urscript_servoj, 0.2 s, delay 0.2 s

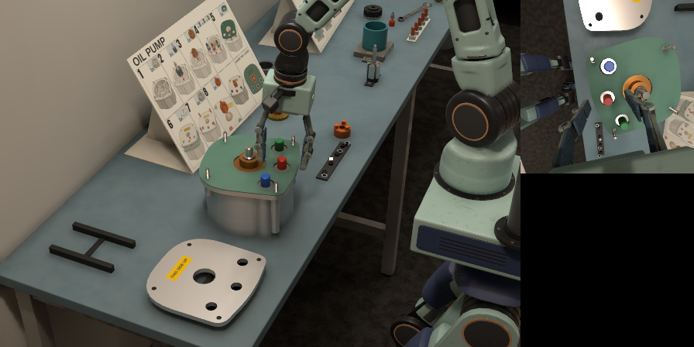R joints 19 15 23 128 -9 35 -91, 413 20 149, 7 2 -100, 98 20 7, 76. Torso joints 387. Base. Camera -125 1283 1101, 34 -73 -59, -91 -42 -1
servoj([0.3277, 0.2652, 0.4041, 2.2281, -0.1538, 0.6074, -1.5909])
rq_move(114)
set_torso([0.387])
set_base([0.000, 0.000, 0.0000])

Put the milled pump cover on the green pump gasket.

servoj([0.3393, 0.1130, 0.4493, 2.1681, -0.0614, 0.7918, -1.6148])
